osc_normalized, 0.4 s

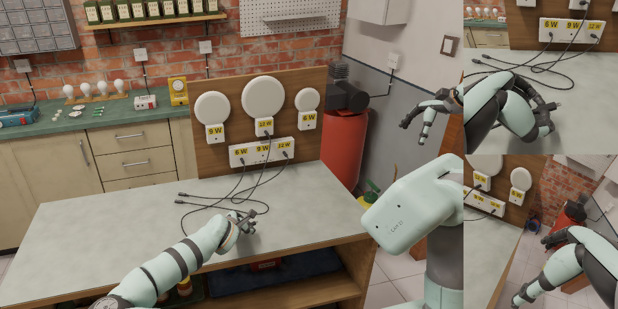R 527 -242 279, 8 37 -93, 98 -21 0, 81, tips 13 -10 103, 18 89 104, 3 90 105. L 561 190 34, 20 -70 -68, -96 -29 2, 3, tips 14 -26 90, 16 -45 92, 6 -38 52. Base. Camera -130 352 677, 85 -15 -50, -20 -98 -6

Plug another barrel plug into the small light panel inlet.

[-0.002, 0.000, 0.001, 0.000, 0.000, 0.000, -1.00, 0.000, 0.000, 0.000, 0.000, 0.000, 0.000, 0.000, 0.000, 0.000, 0.038, -0.258, 0.393, -0.206, 0.210, 0.409, 1.00, 0.005, -0.025, -0.012, 0.005, 0.024, -0.018, 0.000, 0.000, 0.000, 0.000, 0.000, 0.000]
